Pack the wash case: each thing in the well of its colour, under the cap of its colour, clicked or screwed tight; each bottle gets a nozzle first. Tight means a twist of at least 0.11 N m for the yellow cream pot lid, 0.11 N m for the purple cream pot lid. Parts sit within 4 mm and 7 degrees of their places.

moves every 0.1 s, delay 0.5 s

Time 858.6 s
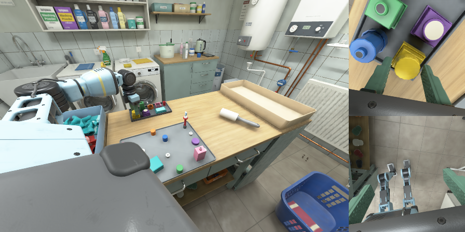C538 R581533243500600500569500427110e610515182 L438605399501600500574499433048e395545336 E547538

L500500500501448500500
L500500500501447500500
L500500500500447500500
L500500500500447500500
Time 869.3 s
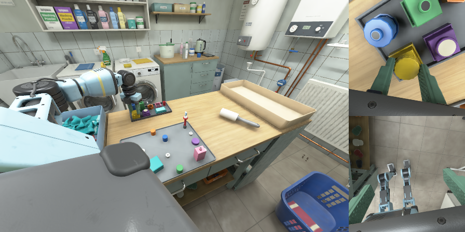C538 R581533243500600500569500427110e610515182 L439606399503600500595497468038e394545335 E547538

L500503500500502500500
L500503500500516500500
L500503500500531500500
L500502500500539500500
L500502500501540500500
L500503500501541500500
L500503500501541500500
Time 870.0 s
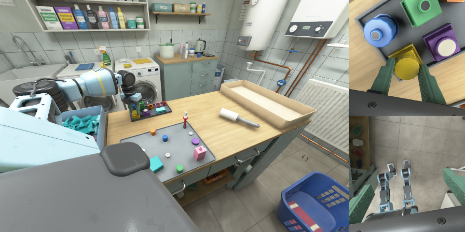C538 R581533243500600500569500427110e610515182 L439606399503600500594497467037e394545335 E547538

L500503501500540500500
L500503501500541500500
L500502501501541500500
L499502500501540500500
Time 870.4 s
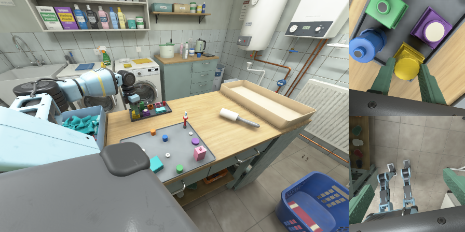C538 R581533243500600500569500427110e609515182 L439606399503600500565498424037e394545335 E547538

L499502501501535500500
L500503501501529500500
L500502501501526500500
L500502501501525500500
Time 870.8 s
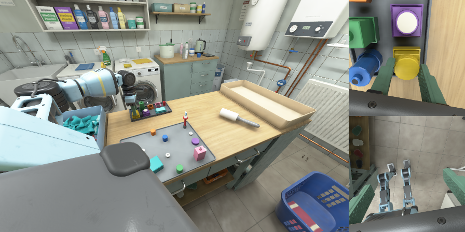C538 R581533243500600500569500427110e609515182 L439606399503600499510499400037e395545336 E547538

L500503501500525500500
L500503501500526500500
L500502501501526499500
L500502501501525499500
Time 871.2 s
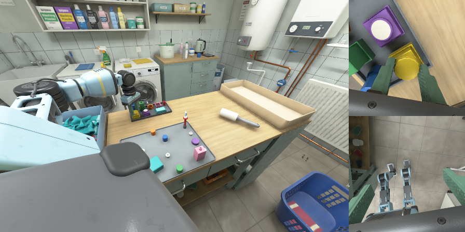C538 R581533243500600500569500427110e609515182 L439606399503600499459501409037e394545336 E547538

L500501501500495500500
hold
hold
L500501501500499500500
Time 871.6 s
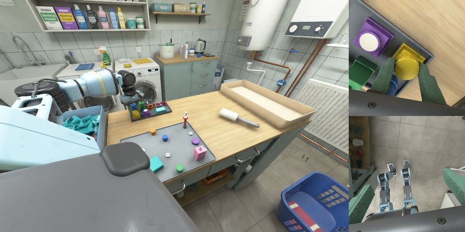C538 R581533243500600500569500427110e609515182 L439606399502600499428501431037e395546336 E547538

hold
L500501501500501500500
L500501501500505500500
L500502500500508500500
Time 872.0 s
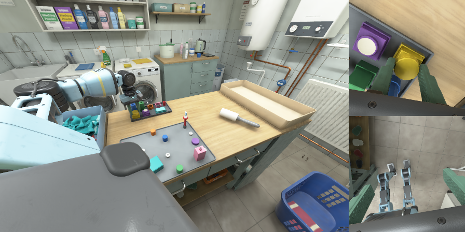C538 R581533243500600500569500427110e609515182 L439606399502600499424501435037e394545336 E547538

L500502500501510500500
L500502501501509500500
L500502501500505500500
hold
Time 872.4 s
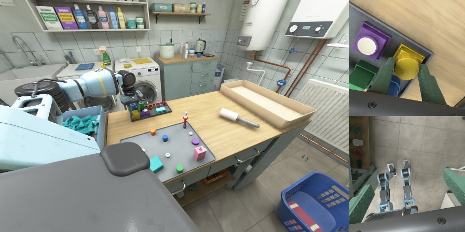C538 R581533243500600500569500427110e609515182 L439606399502600499424501435037e395546336 E547538

hold
L500500500500500500500
hold
hold
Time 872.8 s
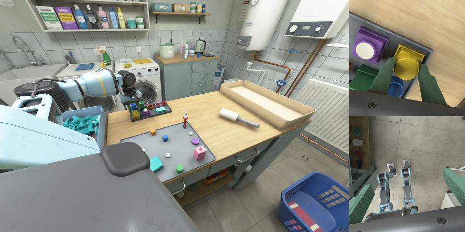C538 R581533243500600500569500427110e609515182 L439606399502600499417501445037e395545336 E547538

hold
L500500501500500500515
hold
hold
hold
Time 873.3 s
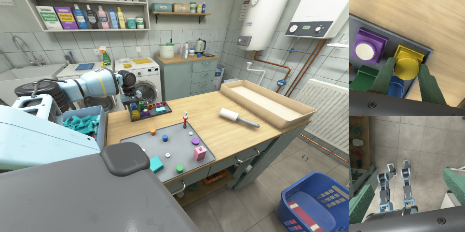C538 R581533243500600500569500427110e610515182 L439606399502600499416501445037e395545336 E547538

hold
L500494499500501499500
L502487498500500499500
L515480492501491500500
L530477484501481500500
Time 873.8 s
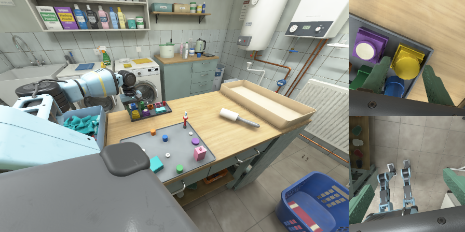C538 R581533243500600500569500427110e610515182 L439606399502600499416501445052e395546336 E547538

L543480476500473500500
L551488471500468500500
L554495469500466500500
L555499469500465500500
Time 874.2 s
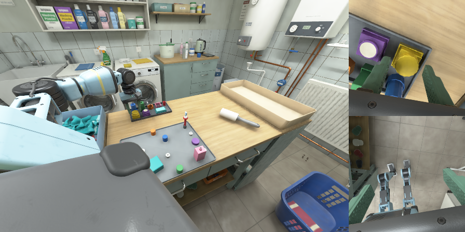C538 R581533243501600500569500427110e610515182 L440602398502600499417501444052e394545335 E547538

L554502469499465499500
L555503468499465499500e535520514
L554505468500465500500e537512514
L554506469500465500500e538507513
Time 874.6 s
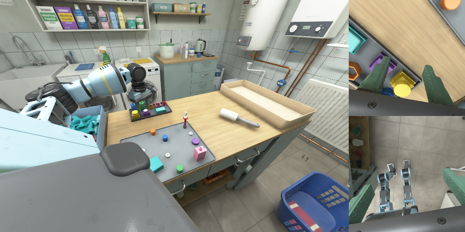C538 R581533243501600500569500427110e610515182 L459595387502600500448502415052e398549338 E547538

L554509468499465499500e540504512
L554510469499465499500e541503510
L551512470499466500500e543504508
L548512472500468500500e542503505
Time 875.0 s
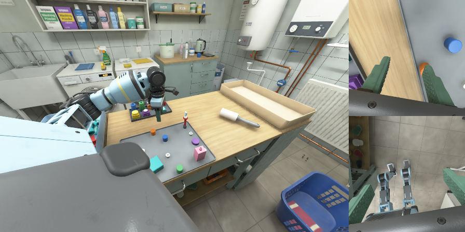C538 R581533243501600500569500427110e610515182 L483595373502600500497500400052e411562344 E547538

L541513476500473500500e536503502
L532513481500479499500
L520512488500487499500
L510509494499493500500
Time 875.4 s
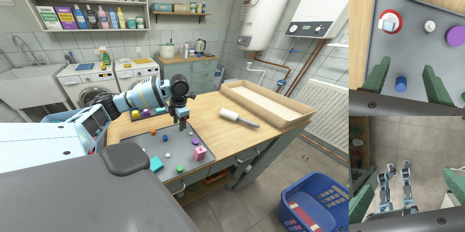C538 R581533243501600500569500427110e610515182 L507599359502600500548499412052e429564349 E547538

L504505497499497500500
L501502499
hold
hold
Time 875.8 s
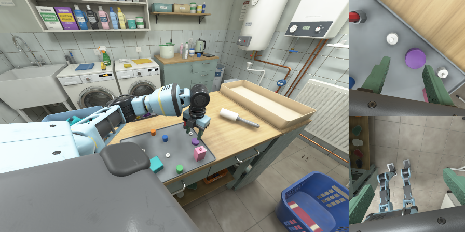C538 R581533243500600500569500427110e610515182 L523605350501600500576499435052e446566350 E547538

L500506500
L501513499500500499500
L501515499
L500513500
L500508500
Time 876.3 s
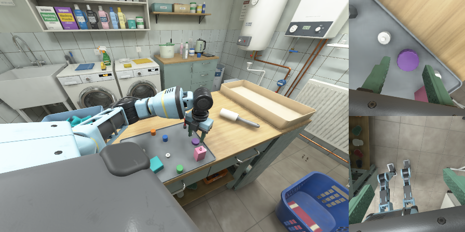C538 R581533243500600500569500427110e610515182 L525607349501600499579499439052e449568350 E547538

hold
hold
L499500500500500500460
L500500500500500500460
